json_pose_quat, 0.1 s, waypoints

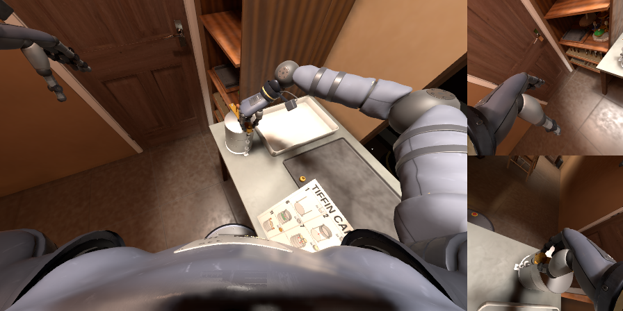R 526 -62 1010, -1 0 -100, -19 98 0, 11, tips 13 28 125, 19 62 125, 7 45 69, -10 42 62, -22 40 56. L 480 401 1242, 0 0 -100, -100 0 0, 96, tips 15 12 123, 21 -106 124, 4 -106 125, -13 -107 122, -28 -104 102. Base. Camera 117 0 1485, 51 0 -86, 0 -100 0
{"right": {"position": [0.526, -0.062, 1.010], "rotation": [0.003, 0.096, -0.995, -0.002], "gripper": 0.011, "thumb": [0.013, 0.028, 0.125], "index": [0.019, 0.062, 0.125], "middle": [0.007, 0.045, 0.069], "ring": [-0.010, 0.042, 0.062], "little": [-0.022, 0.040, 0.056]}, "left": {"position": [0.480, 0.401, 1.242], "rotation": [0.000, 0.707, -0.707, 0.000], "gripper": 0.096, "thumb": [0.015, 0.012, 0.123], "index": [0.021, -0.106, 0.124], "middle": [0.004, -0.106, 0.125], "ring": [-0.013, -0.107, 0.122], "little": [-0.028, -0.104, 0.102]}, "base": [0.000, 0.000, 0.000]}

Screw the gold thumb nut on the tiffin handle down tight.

{"right": {"position": [0.526, -0.063, 1.011], "rotation": [0.002, 0.088, -0.996, -0.003], "gripper": 0.000, "thumb": [0.016, 0.028, 0.124], "index": [0.015, 0.063, 0.124], "ring": [-0.010, 0.042, 0.061], "little": [-0.022, 0.040, 0.057]}, "base": [0.000, 0.000, -0.001]}
